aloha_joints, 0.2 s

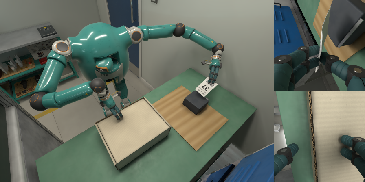R joints 74 48 -53 119 71 -88 71, 429 -61 116, 17 22 -96, 97 14 20, 70, tips 0 -44 145, 12 43 147, -12 43 146. L joints 34 92 -35 56 -16 67 88, 512 568 188, 62 -60 -50, -36 35 -87, 0, tips 0 7 144, 12 -6 146, -12 -5 146. Torso joints 457. Base. Camera 886 -110 808, -61 25 -75, 41 91 -3
[0.597, 1.603, -0.615, 0.981, -0.280, 1.161, 1.536, 0.00, 0.000, 0.007, 0.144, 0.012, -0.006, 0.146, -0.012, -0.005, 0.146, 1.293, 0.840, -0.932, 2.076, 1.232, -1.540, 1.241, 0.56, 0.000, -0.044, 0.145, 0.012, 0.043, 0.147, -0.012, 0.043, 0.146, 0.457, 0.000, 0.000, 0.000]

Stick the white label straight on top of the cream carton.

[0.600, 1.603, -0.614, 0.979, -0.280, 1.162, 1.537, 0.00, 0.000, -0.005, 0.138, 0.012, 0.003, 0.141, -0.012, 0.006, 0.140, 1.286, 0.836, -0.935, 2.056, 1.249, -1.537, 1.228, 0.54, 0.000, -0.044, 0.145, 0.012, 0.043, 0.147, -0.012, 0.039, 0.147, 0.457, 0.000, 0.000, 0.000]
